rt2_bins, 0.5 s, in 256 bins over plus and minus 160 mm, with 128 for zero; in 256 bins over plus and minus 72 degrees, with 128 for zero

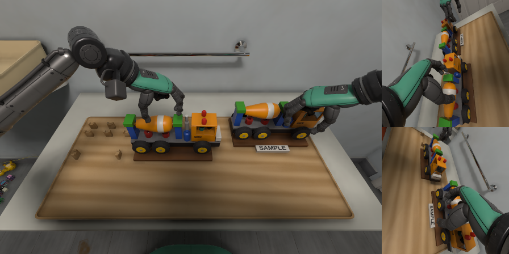R 439 -302 938, 1 -1 -100, 54 84 0, 50, tips 15 14 124, 23 79 125, 6 80 126, -10 40 66, -21 39 60. L 456 75 965, 1 0 -100, -45 89 0, 68, tips 14 -5 124, 26 -88 126, 7 -88 126, -10 -41 63, -22 -40 57. Base. Head 0 43. Camera 135 1 1293, 64 0 -77, 0 -100 0

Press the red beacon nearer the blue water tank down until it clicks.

0 128 128 128 128 128 128 122 128 128 128 128 128 128 128 128 128 128 128 128 128 128 128 104 206 131 128 128 145 67 129 128 128 127 129 128 128 128 128 129 129 129 128 129 129 128 128 128 128 128
